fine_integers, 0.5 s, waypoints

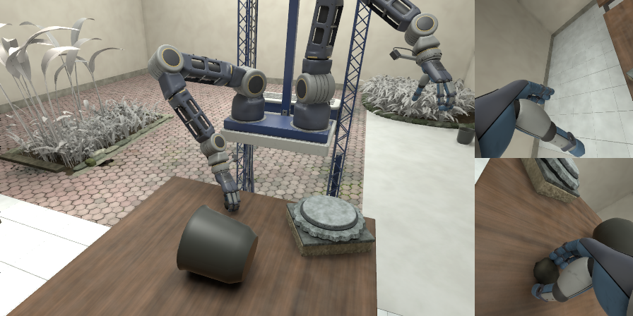R 560 -64 16, 0 0 -100, 62 79 0, 49, tips 13 10 104, 17 70 105, 3 71 105, -10 72 102. L 388 487 401, 0 0 -100, -79 -61 0, 81, tips 13 10 103, 18 -89 104, 3 -89 105, -11 -90 102. Camera 1403 287 639, -84 -33 -44, -37 93 1
55960,-6398,1619,-10262,-29671,17,4851,1277,959,10423,1745,7034,10534,330,7107,10522,-1044,7161,10230,38818,48656,40076,28200,-13833,56,8060,1260,1028,10332,1775,-8898,10427,337,-8947,10526,-1057,-9013,10209

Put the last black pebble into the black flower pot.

55882,-6373,1225,-10167,-29786,-19,3712,1276,1402,10420,1741,6349,10531,329,6475,10512,-1039,6414,10229,38822,48651,40072,28199,-13831,55,8060,1260,1028,10332,1775,-8898,10428,337,-8947,10526,-1057,-9013,10209
